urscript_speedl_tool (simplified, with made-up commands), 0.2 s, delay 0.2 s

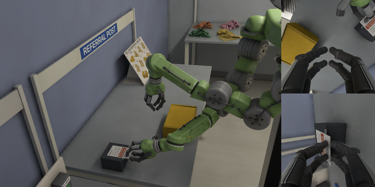R -103 885 982, -85 45 26, 43 89 -13, 0, tips 18 -6 146, 18 6 146, -18 7 146, -18 -6 146. L 30 714 1133, -5 99 11, -95 -1 -32, 3, tips 18 9 146, 18 -9 147, -18 -9 147, -18 9 147. Base. Camera 1763, -3 49 87, 100 6 0

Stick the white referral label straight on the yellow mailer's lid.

right: speedl(in_tool([-0.001, -0.070, -0.075, 0.00, 0.00, 0.00]), a=5)
right: rq_move(255)
right: set_thumb([0.000, 0.000, 0.000])
right: set_index([0.000, 0.000, 0.000])
right: set_middle([0.000, 0.000, 0.000])
right: set_ring([0.000, 0.000, 0.000])
left: speedl(in_tool([-0.001, 0.002, 0.001, 0.00, 0.00, 0.00]), a=5)
left: rq_move(249)
left: set_thumb([0.000, 0.000, 0.000])
left: set_index([0.000, 0.000, 0.000])
left: set_middle([0.000, 0.000, 0.000])
left: set_ring([0.000, 0.000, 0.000])
set_base([0.000, 0.000, 0.00])
